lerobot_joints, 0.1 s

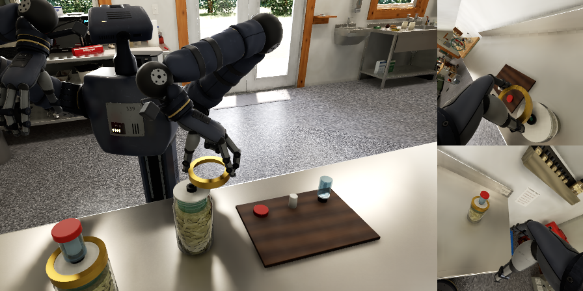R joints 132 25 -82 106 97 -98 81, 425 -35 336, 0 0 -100, 100 0 0, 96, tips 15 -12 123, 21 106 124, 4 106 125, -13 107 122, -28 104 102. L joints -23 138 39 117 107 -105 138, 414 328 222, 0 1 -100, 1 -100 -1, 89, tips 15 6 125, 24 -99 126, 6 -97 125, -11 -43 56, -22 -42 51. Torso joints 647. Camera 937 420 568, -87 -12 -48, -13 99 -2
{"right_j1.pos": 132.0, "right_j2.pos": 25.4, "right_j3.pos": -82.4, "right_j4.pos": 105.9, "right_j5.pos": 97.1, "right_j6.pos": -98.1, "right_j7.pos": 81.2, "right_grip.pos": 100, "right_thumb_x.pos": 14.9, "right_thumb_y.pos": -12.0, "right_thumb_z.pos": 123.1, "right_index_x.pos": 21.1, "right_index_y.pos": 105.6, "right_index_z.pos": 124.2, "right_middle_x.pos": 3.9, "right_middle_y.pos": 106.3, "right_middle_z.pos": 125.3, "right_ring_x.pos": -12.5, "right_ring_y.pos": 106.7, "right_ring_z.pos": 121.6, "right_little_x.pos": -28.1, "right_little_y.pos": 104.4, "right_little_z.pos": 102.2, "left_j1.pos": -22.8, "left_j2.pos": 138.1, "left_j3.pos": 38.6, "left_j4.pos": 116.6, "left_j5.pos": 107.3, "left_j6.pos": -104.6, "left_j7.pos": 137.8, "left_grip.pos": 93, "left_thumb_x.pos": 14.6, "left_thumb_y.pos": 6.2, "left_thumb_z.pos": 124.6, "left_index_x.pos": 23.7, "left_index_y.pos": -98.9, "left_index_z.pos": 126.3, "left_middle_x.pos": 6.2, "left_middle_y.pos": -96.8, "left_middle_z.pos": 125.3, "left_ring_x.pos": -10.6, "left_ring_y.pos": -43.4, "left_ring_z.pos": 55.7, "left_little_x.pos": -22.2, "left_little_y.pos": -42.0, "left_little_z.pos": 50.8, "t1.pos": 647.3}

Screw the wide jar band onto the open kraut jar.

{"right_j1.pos": 132.0, "right_j2.pos": 25.4, "right_j3.pos": -82.4, "right_j4.pos": 106.0, "right_j5.pos": 97.2, "right_j6.pos": -98.0, "right_j7.pos": 81.4, "right_grip.pos": 100, "right_thumb_x.pos": 14.9, "right_thumb_y.pos": -12.0, "right_thumb_z.pos": 123.1, "right_index_x.pos": 21.1, "right_index_y.pos": 105.6, "right_index_z.pos": 124.3, "right_middle_x.pos": 3.9, "right_middle_y.pos": 106.3, "right_middle_z.pos": 125.3, "right_ring_x.pos": -12.6, "right_ring_y.pos": 106.7, "right_ring_z.pos": 121.6, "right_little_x.pos": -28.2, "right_little_y.pos": 104.3, "right_little_z.pos": 102.2, "left_j1.pos": -27.4, "left_j2.pos": 142.6, "left_j3.pos": 42.2, "left_j4.pos": 114.4, "left_j5.pos": 110.2, "left_j6.pos": -103.9, "left_j7.pos": 142.3, "left_grip.pos": 78, "left_thumb_x.pos": 15.8, "left_thumb_y.pos": -24.5, "left_thumb_z.pos": 127.1, "left_index_x.pos": 22.6, "left_index_y.pos": -87.8, "left_index_z.pos": 128.4, "left_middle_x.pos": 6.4, "left_middle_y.pos": -82.5, "left_middle_z.pos": 124.3, "left_ring_x.pos": -10.8, "left_ring_y.pos": -43.7, "left_ring_z.pos": 55.4, "left_little_x.pos": -21.8, "left_little_y.pos": -42.0, "left_little_z.pos": 51.0, "t1.pos": 647.7}
